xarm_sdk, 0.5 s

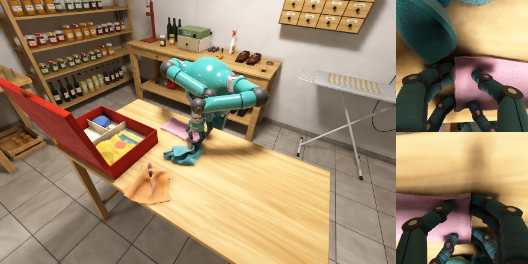R 430 182 20, 9 -7 -99, 2 100 -7, 28, tips 0 -23 146, 12 23 147, -12 23 146. L 509 185 20, -9 -7 -99, 0 -100 7, 29, tips 0 24 146, 12 -23 147, -12 -22 146. Base. Camera 1201 568 714, -69 -37 -63, -50 86 5
right.set_servo_cartesian([430.4, 182.3, 19.8, -176.2, 5.0, 179.2])
right.set_gripper_position(192)
right.move_thumb(0.0, -22.8, 145.7)
right.move_index(11.5, 22.6, 146.5)
right.move_middle(-11.5, 22.9, 146.2)
left.set_servo_cartesian([508.6, 184.6, 20.0, 175.8, 5.1, -0.3])
left.set_gripper_position(198)
left.move_thumb(0.0, 24.1, 145.5)
left.move_index(11.5, -22.6, 146.9)
left.move_middle(-11.5, -22.2, 146.5)
base.move(0.0, 0.0, 0.0)

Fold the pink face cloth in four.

right.set_servo_cartesian([430.2, 176.2, 18.0, -172.6, 5.0, 179.0])
right.set_gripper_position(74)
right.move_thumb(0.0, -12.5, 145.8)
right.move_index(11.5, 13.8, 146.6)
right.move_middle(-11.5, 15.7, 146.8)
left.set_servo_cartesian([508.5, 178.4, 18.8, 171.9, 5.2, -0.2])
left.set_gripper_position(79)
left.move_thumb(0.0, 15.4, 145.6)
left.move_index(11.5, -12.0, 147.0)
left.move_middle(-11.5, -13.3, 146.5)
base.move(-0.1, 0.1, 0.0)
